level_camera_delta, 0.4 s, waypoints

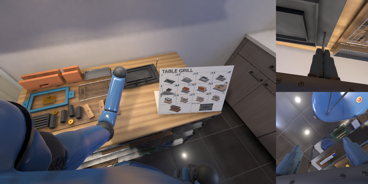R 239 750 15, -1 100 0, -97 -1 23, 94. L -143 650 636, -18 72 67, -97 0 -26, 6. Base. Camera 1595, 0 81 59, 100 0 0

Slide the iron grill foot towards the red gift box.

R498499499500500500500 L491497497500499500494 B500500501
